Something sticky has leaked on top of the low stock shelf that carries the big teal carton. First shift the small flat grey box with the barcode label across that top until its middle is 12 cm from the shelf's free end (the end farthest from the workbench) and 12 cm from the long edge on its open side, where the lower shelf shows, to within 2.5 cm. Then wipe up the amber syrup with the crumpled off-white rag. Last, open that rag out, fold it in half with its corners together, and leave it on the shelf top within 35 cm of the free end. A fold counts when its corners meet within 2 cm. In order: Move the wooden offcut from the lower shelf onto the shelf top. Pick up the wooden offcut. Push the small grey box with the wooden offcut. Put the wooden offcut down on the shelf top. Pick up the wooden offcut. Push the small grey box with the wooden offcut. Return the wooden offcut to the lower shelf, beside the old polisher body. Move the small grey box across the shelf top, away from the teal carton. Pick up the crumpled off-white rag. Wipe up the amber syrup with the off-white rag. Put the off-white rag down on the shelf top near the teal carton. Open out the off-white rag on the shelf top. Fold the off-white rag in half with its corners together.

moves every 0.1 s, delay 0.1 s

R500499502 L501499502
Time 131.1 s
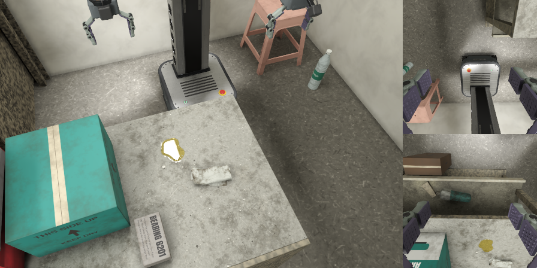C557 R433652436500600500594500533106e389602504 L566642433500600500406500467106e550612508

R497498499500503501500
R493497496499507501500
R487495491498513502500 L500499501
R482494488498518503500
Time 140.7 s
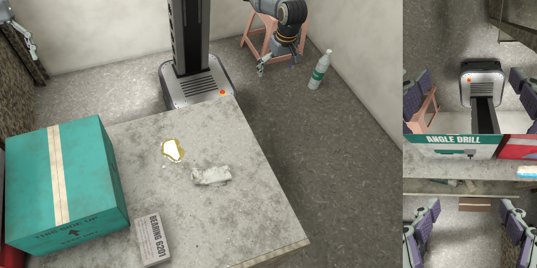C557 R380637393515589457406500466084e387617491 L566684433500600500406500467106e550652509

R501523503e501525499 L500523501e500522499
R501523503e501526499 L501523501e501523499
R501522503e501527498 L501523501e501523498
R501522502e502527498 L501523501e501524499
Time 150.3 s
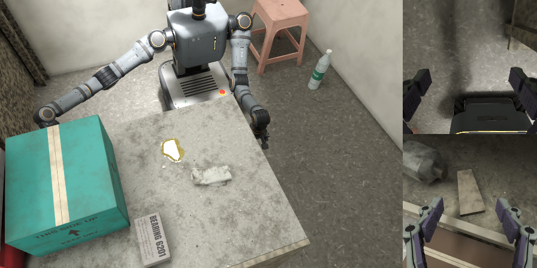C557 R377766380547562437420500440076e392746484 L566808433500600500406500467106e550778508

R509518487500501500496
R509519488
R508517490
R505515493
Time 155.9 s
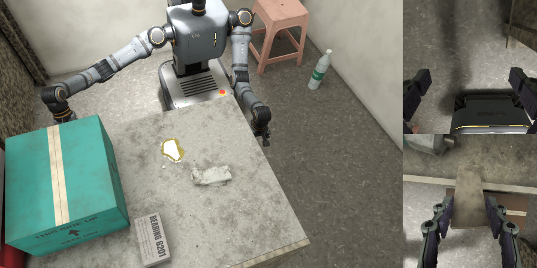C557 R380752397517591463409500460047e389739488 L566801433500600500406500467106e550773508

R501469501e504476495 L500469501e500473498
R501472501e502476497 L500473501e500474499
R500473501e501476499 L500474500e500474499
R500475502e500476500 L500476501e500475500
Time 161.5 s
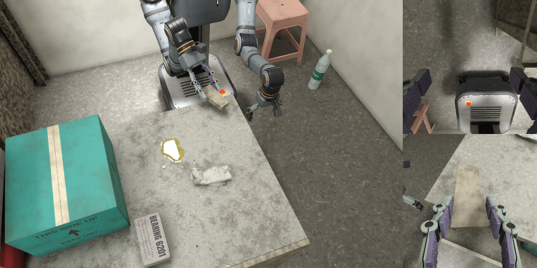C557 R510690417549561438423498437047e473727487 L566747433500600500406500467106e550717508

hold
hold
hold
hold
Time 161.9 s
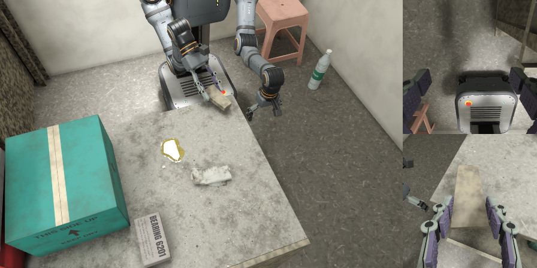C557 R511691417549562439422500437047e477727490 L566747433500600500406500467106e550717508

hold
hold
R499499500
hold
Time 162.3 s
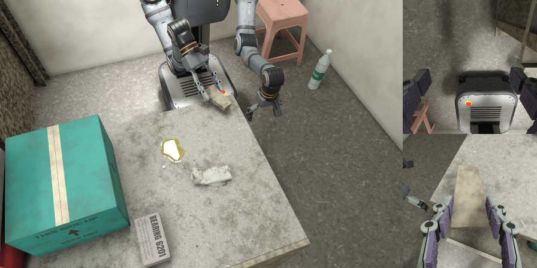C557 R511691417549562439422500437047e477727490 L566747433500600500406500467106e550717508

hold
hold
hold
R500500502
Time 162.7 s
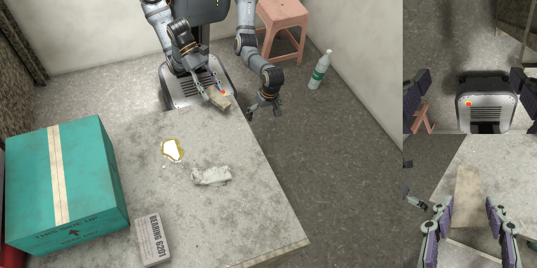C557 R511691417549562439422500437047e477727489 L566747433500600500406500467106e550717508

R501502502
R502504502
R502505502
R502505502
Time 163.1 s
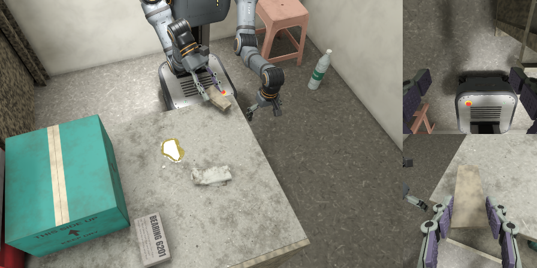C557 R512692417549562439422500437047e477728491 L566747433500600500406500467106e550717508

R502506502
R501506501
R501505501
R500504500
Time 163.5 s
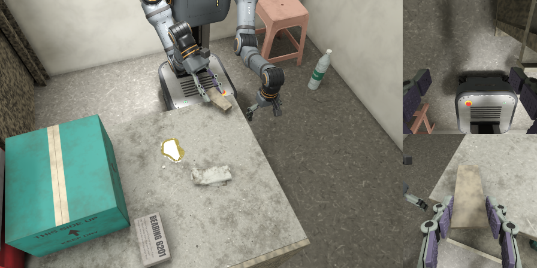C557 R512695417549562439422500437047e478729493 L566747433500600500406500467106e550717508

R500504501
R500504501
R500504501
R500503501
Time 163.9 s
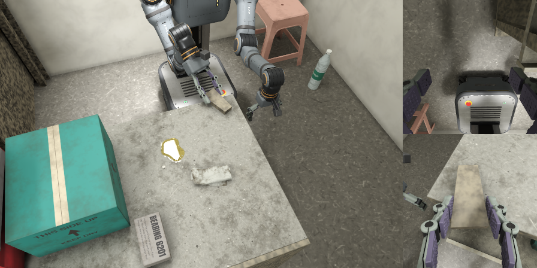C557 R512696417549561439422500437047e477730494 L566747433500600500406500467106e550717508

R500499501
hold
hold
hold
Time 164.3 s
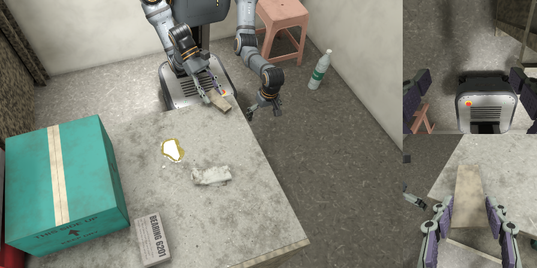C557 R512696417549562439422500437047e477730494 L566747433500600500406500467106e550717508

hold
hold
R500499501499500500520
hold
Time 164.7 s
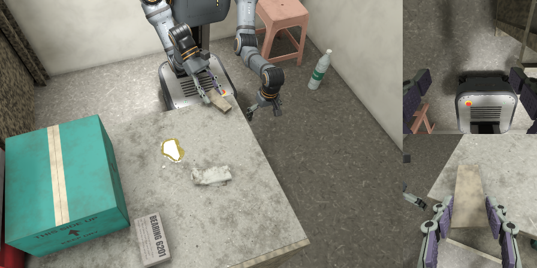C557 R512696417549562439422500437047e478730494 L566747433500600500406500467106e550717508

hold
hold
hold
hold
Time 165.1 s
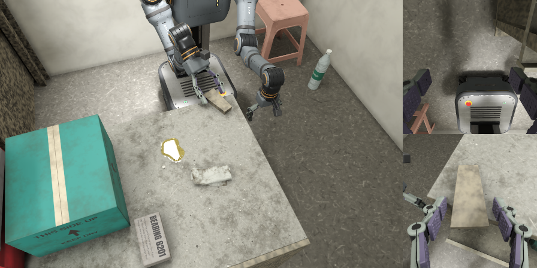C557 R512696417549561438422499437067e478730495 L566747433500600500406500467106e550717508

R500496499499499500500
R499489495495499500500
R498480489489498500496
R498470485484497501500
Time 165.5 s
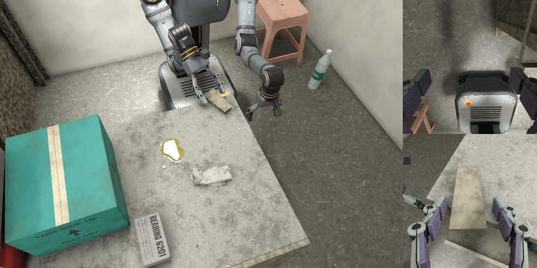C557 R512694416550560437423497437067e477730494 L566747433500600500406500467106e550717508

R497463483480497501494
R497460483478496502500
R497460485477496502497
R498462488478495504500
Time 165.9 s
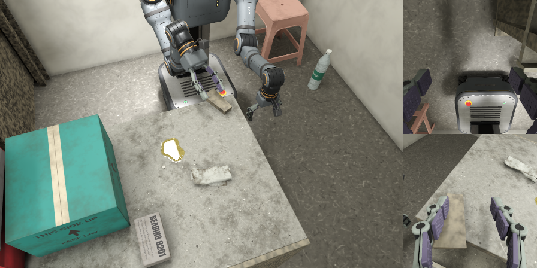C557 R511682410552544427426481436060e474728490 L566747433500600500406500467106e550717508

R498465492479494505500
R500471497479493506500
R502478501481491507495
R504488506483489509500
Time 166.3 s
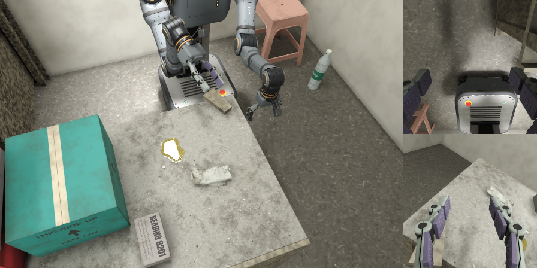C557 R511670407556528422433460438057e470727486 L566747433500600500406500467106e550717508

R506496509485487511497
R507505513486486512500
R508511516488485512500
R509518519489485512500
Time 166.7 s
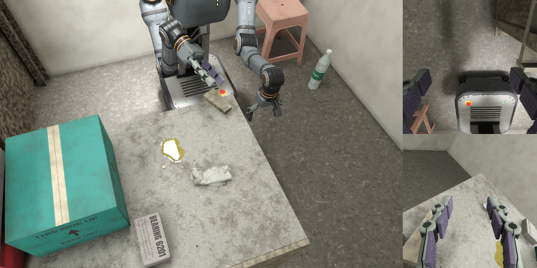C557 R513670410564521426449440438051e465729486 L566747433500600500406500467106e550717508

R508523521491485513495
R508528523491484513500
R506531524491484513500
R505534525490484513500
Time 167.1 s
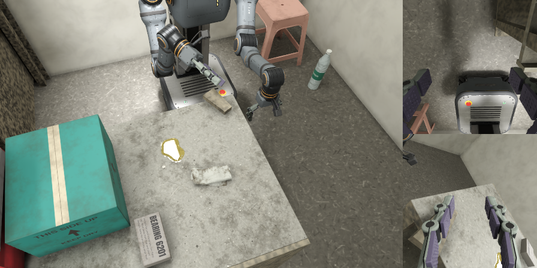C557 R516678417574524437471426439046e458734491 L566747433500600500406500467106e550717508

R502536525488485512500
R498536522485488511500
R493534516483492509497
R488528509481498507497
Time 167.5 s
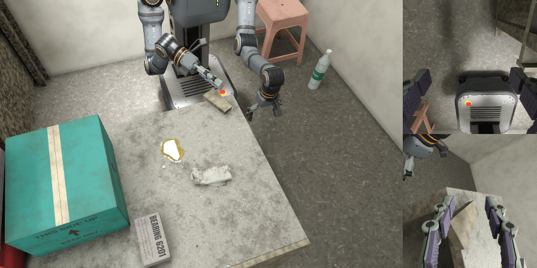C557 R516691425580525445492414449046e448739500 L566747433500600500406500467106e550717508

R485521503479502505497
R482514500479505504500
R481509499479507504500
R481505499479508503500
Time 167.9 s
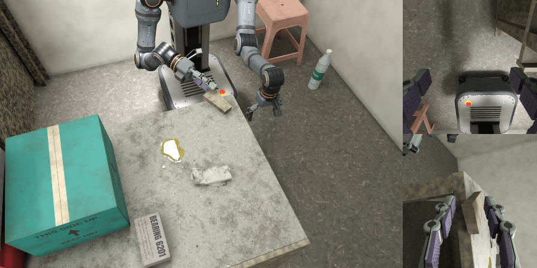C557 R510699426577516438497404472043e435743512 L566747433500600500406500467106e550717508

R482502501480508503500
R485499502482507502500
R488498504486505502500
hold
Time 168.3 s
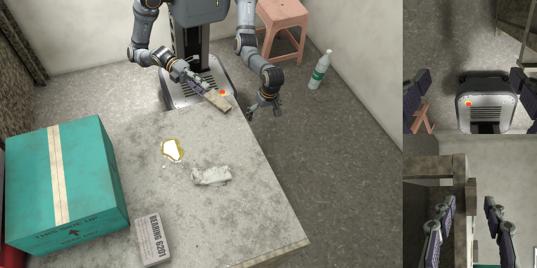C557 R504700426571502430499400496043e425742522 L566747433500600500406500467106e550717508

hold
hold
R504498496500500500496
R508498491500501500491
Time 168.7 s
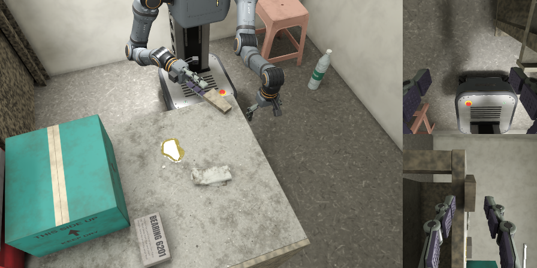C557 R503700427570500428500400500043e423742524 L566747433500600500406500467106e550717508

R512498488
R512499489
R509498494
hold
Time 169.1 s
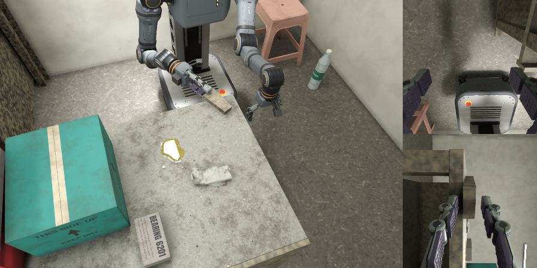C557 R507699423569500428500400500034e435745524 L566747433500600500406500467106e550717508

hold
R500499501500500501466
hold
hold
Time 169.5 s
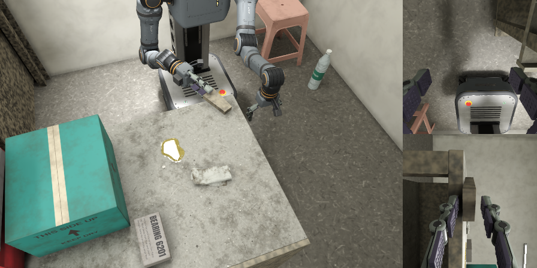C557 R508699422569500428500400500029e439745523 L566747433500600500406500467106e550717508

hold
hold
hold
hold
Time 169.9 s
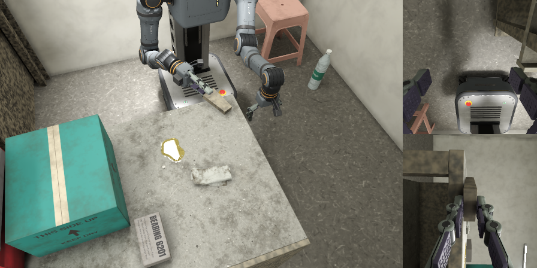C557 R508699422569500428500400500017e439745523 L566747433500600500406500467106e550717508

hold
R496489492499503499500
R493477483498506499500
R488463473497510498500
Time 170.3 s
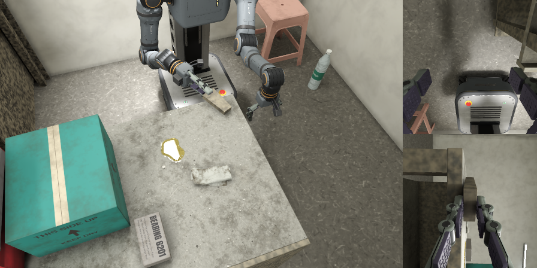C557 R507697421568499427500400501017e439745523 L566747433500600500406500467106e550717508

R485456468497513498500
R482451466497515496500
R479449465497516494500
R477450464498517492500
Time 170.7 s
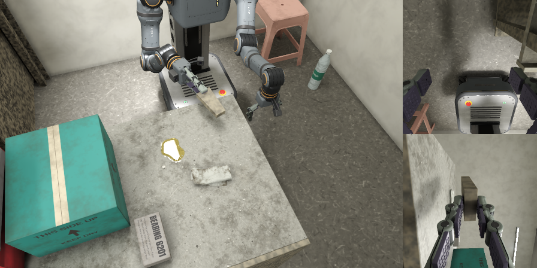C557 R502683409557495418497400504019e442743509 L566747433500600500406500467106e550717508

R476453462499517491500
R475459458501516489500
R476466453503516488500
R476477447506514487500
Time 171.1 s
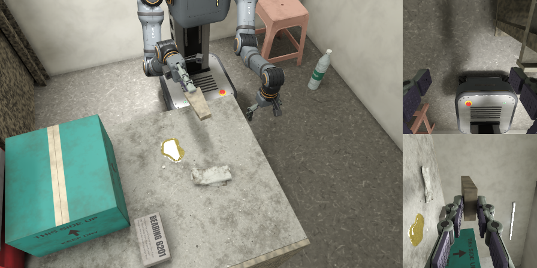C557 R494667395539490408487401505019e448737494 L566747433500600500406500467106e550717508

R478486444508513487500
R480498442510511487500
R481505442510510487500
R482513442511509487500
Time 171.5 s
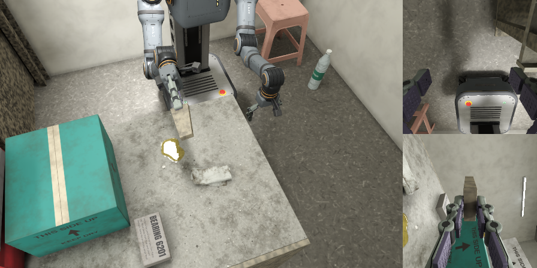C557 R486663374524495403472404498017e451727481 L566747433500600500406500467106e550717508

R481517443511508488500
R480521445511508488500
R478523447511507488500
R476524448510507488500
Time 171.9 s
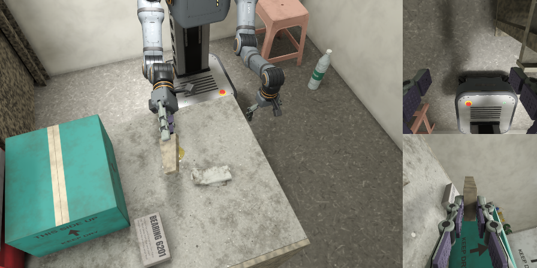C557 R479669353514506401457410489017e453717472 L566747433500600500406500467106e550717508

R474523448510507488500
R471519449509507488500
R469514451508507488500
R470508459506506488500
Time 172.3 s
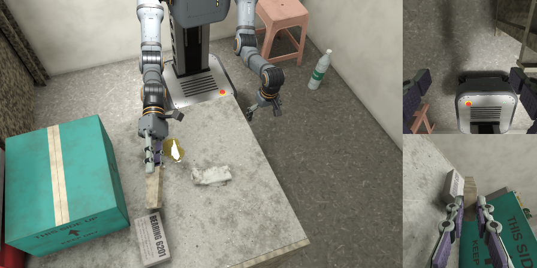C557 R470677334508516402443419483017e453704464 L566747433500600500406500467106e550717508

R474503468504505489500
R483500483
R493499494501501497500
hold
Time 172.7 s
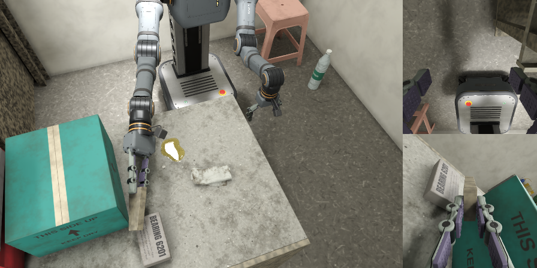C557 R461679323504520402434427482017e452685458 L566747433500600500406500467106e550717508

hold
hold
hold
hold
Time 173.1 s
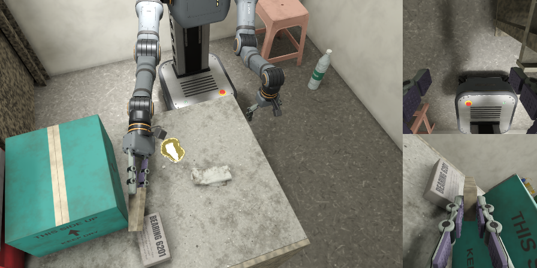C557 R461679322504520402434428482017e452684458 L566747433500600500406500467106e550717508

R501499504
R502499504
hold
hold
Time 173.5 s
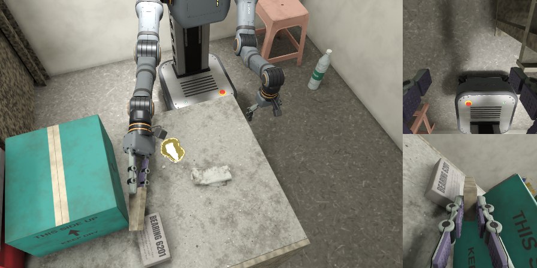C557 R462679323505521402434428482017e452685458 L566747433500600500406500467106e550717508

hold
R499501501
R498504500500501500500
R496508498
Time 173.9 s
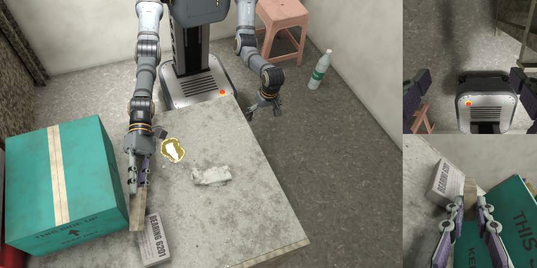C557 R462680323505521402434428482017e452685458 L566747433500600500406500467106e550717508

R496509498
R497510499
R499509500
R500507501
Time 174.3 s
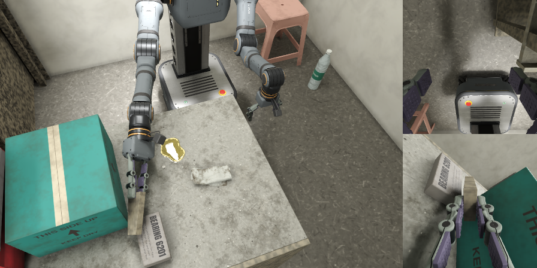C557 R460684321504521402433428482017e452683458 L566747433500600500406500467106e550717508

R501505502
hold
hold
hold
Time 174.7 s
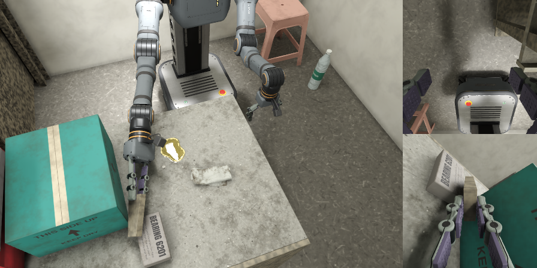C557 R460686321503520402433427483017e452683458 L566747433500600500406500467106e550717508

R502499505
R503500507
R505500509501499500500
R507500510
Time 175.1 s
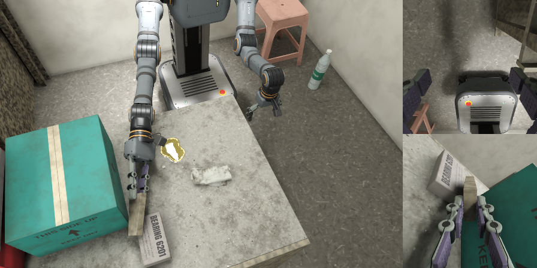C557 R461686322503520402433427483017e452685458 L566747433500600500406500467106e550717508

R508500511501498500500
R508500511
R508500511500498500500
R508500511
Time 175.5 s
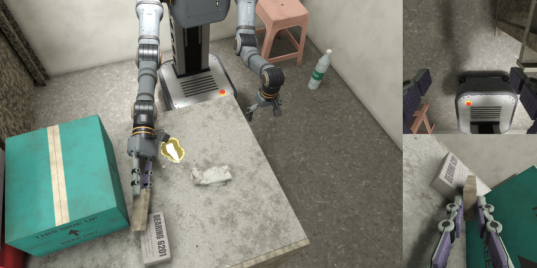C557 R463686325505521402434427482017e452692460 L566747433500600500406500467106e550717508

R508500511501498500500
R508500511501498500500
R507500510501498500500
R506500508
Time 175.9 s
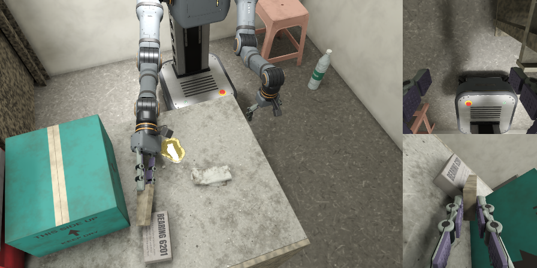C557 R465686328506520402434427481017e452697461 L566747433500600500406500467106e550717508

hold
R503499503
hold
hold
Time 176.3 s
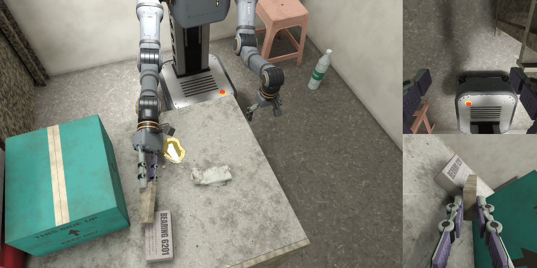C557 R466686330506520402434427480017e452700462 L566747433500600500406500467106e550717508

hold
R498499500501499498500
R495499498501499496500
R491499496502500494500
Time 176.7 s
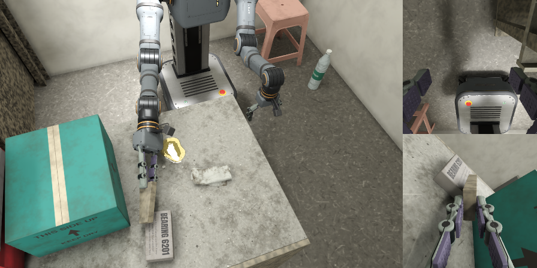C557 R466686330507521402434428480017e452700462 L566747433500600500406500467106e550717508

R490499494501501492500
R492498491501502489500
R495499489500502487500
R498500488500503485500
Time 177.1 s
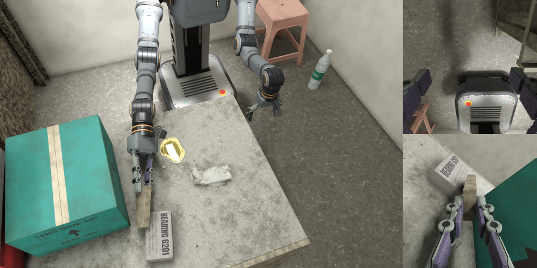C557 R463687326508522403426436479017e450696461 L566747433500600500406500467106e550717508

R500501489500503485500
R503500493500502488500
R506500499500501493500
R509499505499500497500
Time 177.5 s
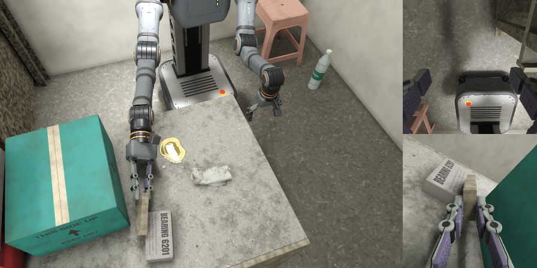C557 R463688322509521403416449481017e452687458 L566747433500600500406500467106e550717508

R510498508499499499500
R512499509
R513499510500498500500
R513499510500497500500
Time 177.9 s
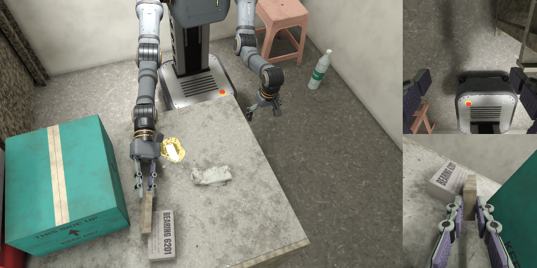C557 R466688324509520402415451482017e452691459 L566747433500600500406500467106e550717508

R513499510
R512499510501497499500
R512498510
R512499509501497500500
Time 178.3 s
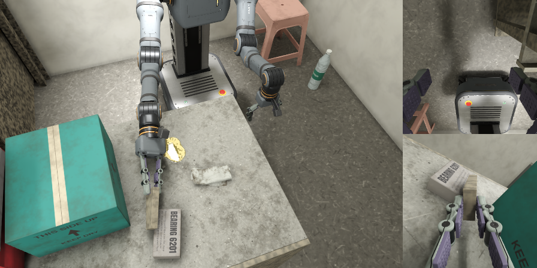C557 R470688327511520403415451480017e453695461 L566747433500600500406500467106e550717508

R513499508500497500500
R512499507500497500500
R510499506
R507499504
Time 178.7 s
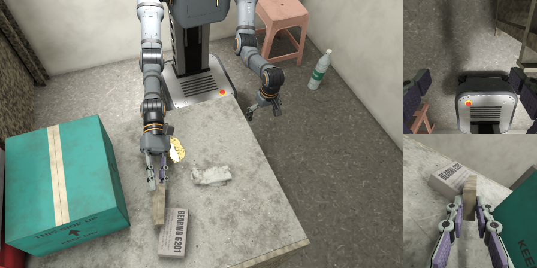C557 R474688329513519403415451479017e454699462 L566747433500600500406500467106e550717508

R504499503
hold
hold
hold
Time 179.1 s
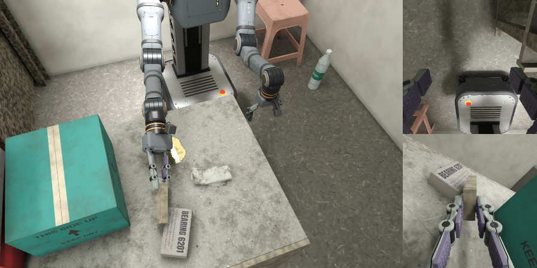C557 R475688330514520403416451478017e454699462 L566747433500600500406500467106e550717508

hold
hold
hold
hold
